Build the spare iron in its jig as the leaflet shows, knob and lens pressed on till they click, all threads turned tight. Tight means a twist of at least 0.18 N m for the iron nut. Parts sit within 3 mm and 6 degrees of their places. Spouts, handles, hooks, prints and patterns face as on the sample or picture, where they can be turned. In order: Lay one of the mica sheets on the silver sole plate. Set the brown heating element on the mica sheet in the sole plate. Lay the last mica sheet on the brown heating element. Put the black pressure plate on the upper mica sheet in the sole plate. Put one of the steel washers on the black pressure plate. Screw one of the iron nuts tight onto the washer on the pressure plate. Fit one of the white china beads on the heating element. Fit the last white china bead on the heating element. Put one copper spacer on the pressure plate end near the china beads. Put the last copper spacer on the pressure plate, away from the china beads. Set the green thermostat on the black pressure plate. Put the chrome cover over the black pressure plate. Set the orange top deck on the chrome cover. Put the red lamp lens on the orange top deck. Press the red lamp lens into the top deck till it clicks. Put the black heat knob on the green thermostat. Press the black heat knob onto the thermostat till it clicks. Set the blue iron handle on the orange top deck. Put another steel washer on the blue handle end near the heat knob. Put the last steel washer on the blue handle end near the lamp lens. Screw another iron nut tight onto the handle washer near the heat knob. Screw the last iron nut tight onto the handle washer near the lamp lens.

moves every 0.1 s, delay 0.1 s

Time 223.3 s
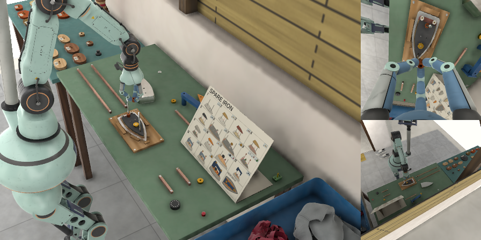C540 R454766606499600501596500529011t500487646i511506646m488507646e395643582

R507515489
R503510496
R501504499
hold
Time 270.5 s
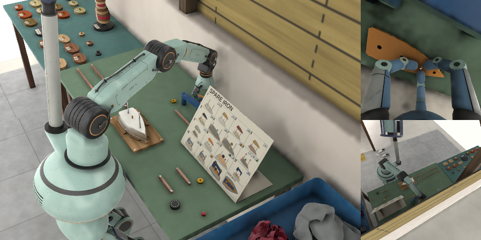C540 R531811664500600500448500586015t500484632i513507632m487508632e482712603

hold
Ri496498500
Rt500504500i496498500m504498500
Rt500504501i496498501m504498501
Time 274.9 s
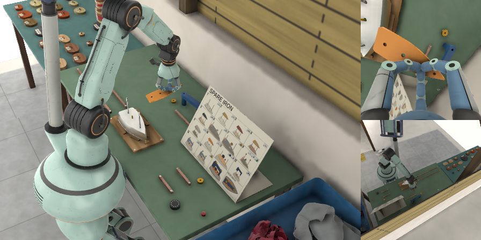C540 R488772632499600510593497538000t500492633i507504633m494504632e454653572

R479495484501524503500
R479496484501524503500
R479496484501524503500
R479496485501524503500
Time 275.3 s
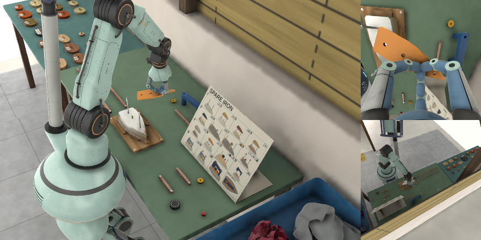C540 R479770625499599511600501502000t500492633i507504633m494504632e449648565

R479496484501524504500
R479496484501524504500
R479497484500524504500
R479498484500524504500
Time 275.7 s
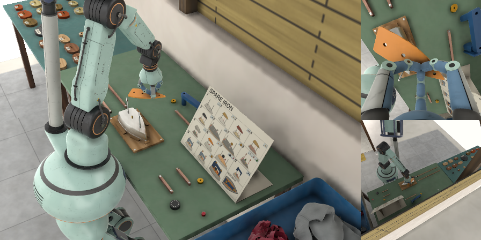C540 R469769618498599514594506466000t500492633i507504633m494504632e443644557

R479499484501524504500
R479499484501524504500
R480501484501523504500
R479504484501523504500
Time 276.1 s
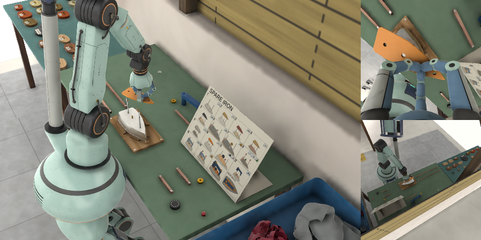C540 R460768611498599516575512435000t500492633i507504633m494504632e438641550

R482508487500520504500
R488511491500514503500
R494510495500507502500
R498505498500503501500
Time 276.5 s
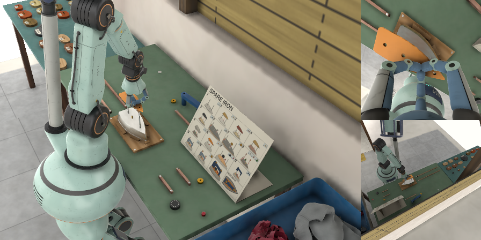C540 R454772606498599517556515418000t500492633i507504633m494504632e436641547

hold
hold
R500503501500501501500t500519481i478484474m522489478
R500506502500502501500
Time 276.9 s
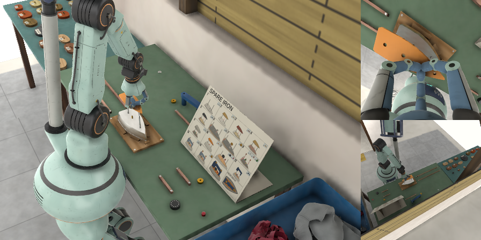C540 R453773605497599517554516417000t500492633i507504633m494504632e437641548

R500506502
R500505501
R500504500
R500504499
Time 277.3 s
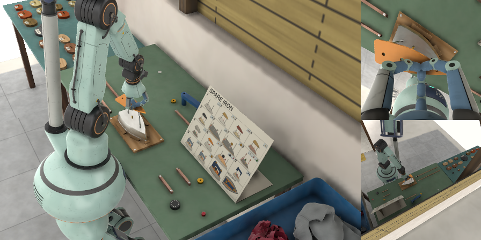C540 R453776606497599517553516416000t500492633i508504633m495504632e438641551

Rm520488479
R500502500
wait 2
R500500500
R500497500
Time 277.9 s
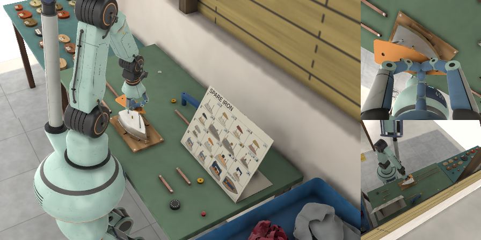C540 R453776606497599517553516416000t500492633i508504633m495504632e438642551

R500494500
R500493500
hold
hold
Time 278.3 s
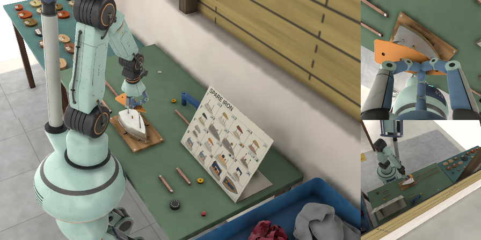C540 R453774606497599517553516416000t500492633i508504633m495504632e437641549

hold
R500500500500504500500
R499501500500508500500
R499501500500509500500
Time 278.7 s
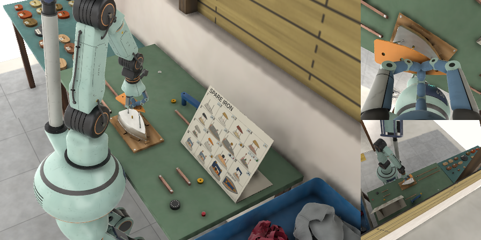C540 R453774606498599517549516414000t500492633i508504633m495504632e437641549

R500501500501509500500t501519481i476486474m520488480
R500501500501510501500
R499501500500510501500
R499501500500509500500
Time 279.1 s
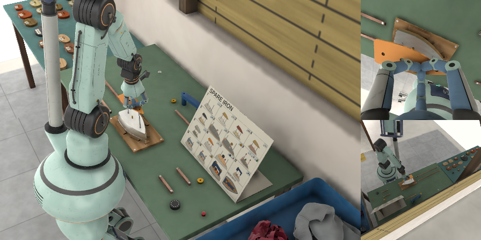C540 R453774606500598518536517408000t500492633i508504633m495504632e437641549

R500501500501507500500
R500501500501504500500
R500500500500502500500
hold
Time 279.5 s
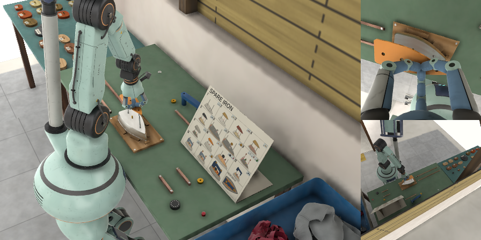C540 R453775606501598518528517405000t500492633i508504633m495504632e437641549

hold
hold
R500501500500499499500t501519481i476486473m519487481
R500502500
R500503500
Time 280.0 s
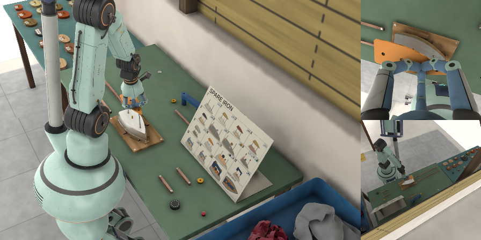C540 R453775606502598518528517405000t500492633i508504633m495504632e437641549

R500504499
R500504499
hold
hold
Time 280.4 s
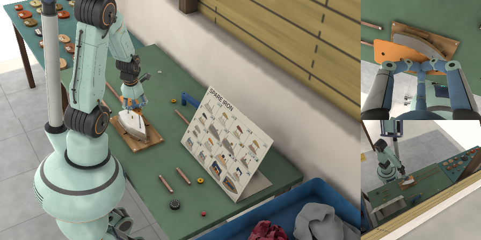C540 R453776606502598518528517406000t500492633i508504633m495504632e438641551

hold
R500505500
R500511501
R501518502499500500500
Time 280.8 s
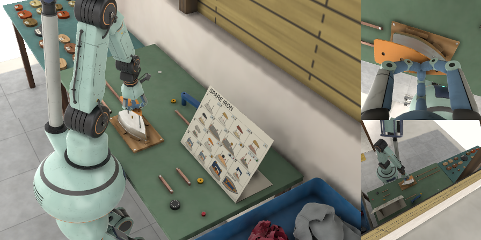C540 R453777606502598518528517406000t500492633i508504633m495504632e438642552

R501522502
R501516502t501519480i476486473m519487481
Rt501519480
Rt501519480
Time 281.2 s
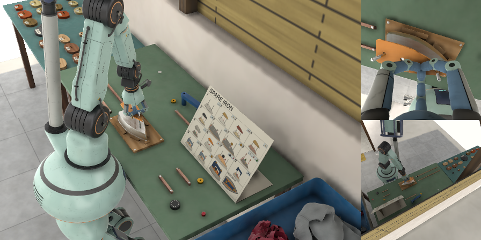C540 R453785606502599517528516405000t500492633i508504633m494504632e442645560

Rt501520480
Rt501520480
Rt501519480
R501501501500500501500t501519480
R501504501499500502500t501519480
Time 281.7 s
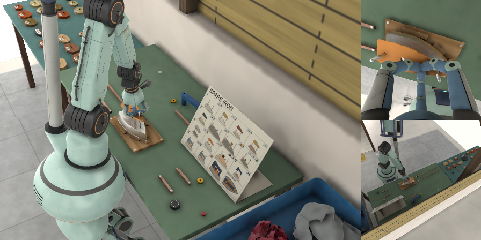C540 R453785606502599517528516405000t500492633i508504633m494504632e442645560

R501508501499500503500t501520480i475487473
R500512501499500503500t501519480
R500516501499500502500t501519480
R500517501499500502500t501519480
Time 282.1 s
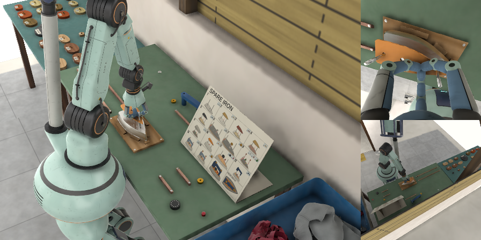C540 R453788606498599515528515405000t500492633i508504633m494504632e445647564

R500515501t501519480
R500511500t501519480m518487482
R500507500t501519480
R500505500t501519480
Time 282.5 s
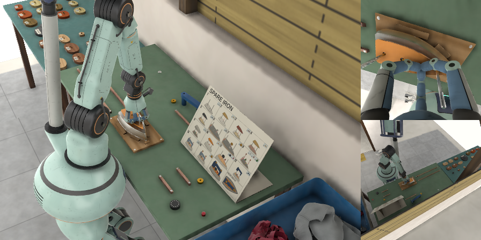C540 R453795606496599515528515405000t500492633i508504633m494504632e448651571

R500504500t501520480
R501502500t501520480
Rt501519480
R500500500t501519480
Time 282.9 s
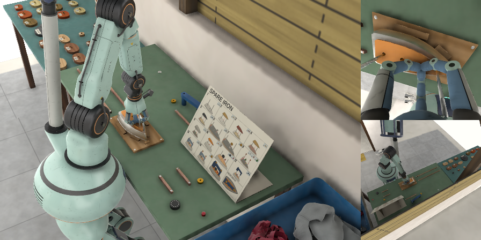C540 R453797606496599515528515405000t500492633i508504633m494504632e449652573

Rt501519480i475487472
Rt501520480m518486482
Rt501516485i480489480m514489487
Rt500506495i492496494m505496496
Rt500499500i501500500m499500500
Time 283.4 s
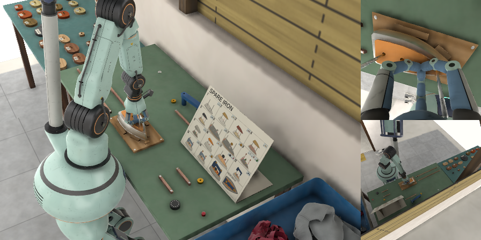C540 R453797606496599515528515405000t500492633i508504633m494504633e449652573

Rt500497500i503502500m497502500
Rt500494500i505503500m495503500
Rm494503500
hold
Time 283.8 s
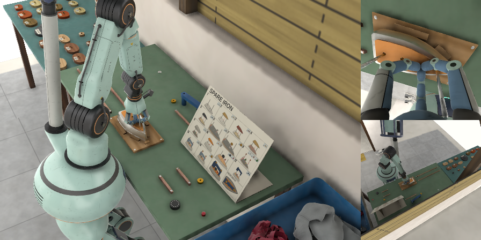C540 R453797606496599515528515405005t500489633i510505633m492505632e449652573

Ri501501500
hold
hold
R500494501t500494500i505503500m494503500
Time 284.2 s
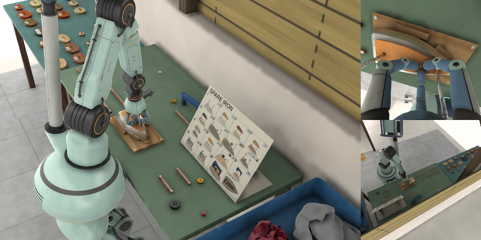C540 R453797606496599515528515405012t500486633i513507633m488507633e449652573

R500487501
R500475500
R501464499
R504455497i501501500
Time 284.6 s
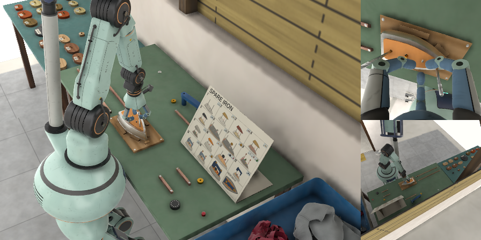C540 R453789607496599515528515405024t500480633i517509633m483510633e446648567

R508454494499500500500
R520461487
R532471480498500500500
R539481476
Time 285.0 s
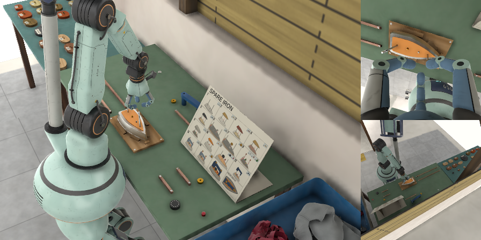C540 R460770602497599514527515405025t500480633i518510633m482510633e437641547

R543489473498500499500
R544496472498500499500
R545499472
R545501472498500499500
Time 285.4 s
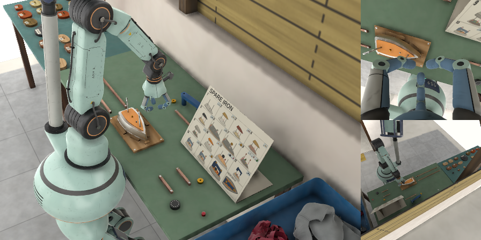C540 R478766590497599513528513405025t500480633i518510633m482510633e436640543

R544502471
R542503470498500499500
R540505468
R539507464498499499500
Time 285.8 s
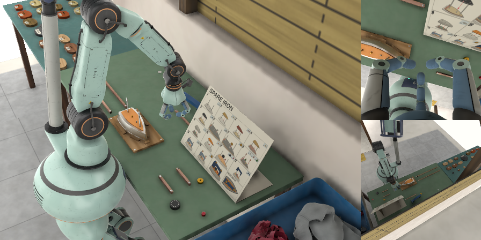C540 R496766578497599511528511405025t500480633i518510633m482510633e442641545

R535510461497499499500
R531513459497500499500
R528515457
R524516455498500499500
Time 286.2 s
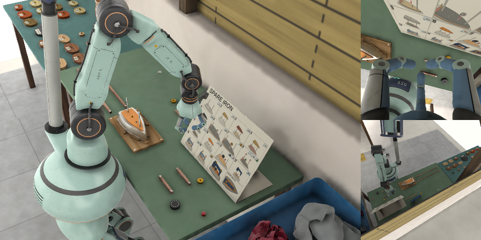C540 R510770561497600508528509404025t500480633i518510633m482510633e452644545

R520518454497500499500
R516520454
R514521453498500499500
R512522452498500499500
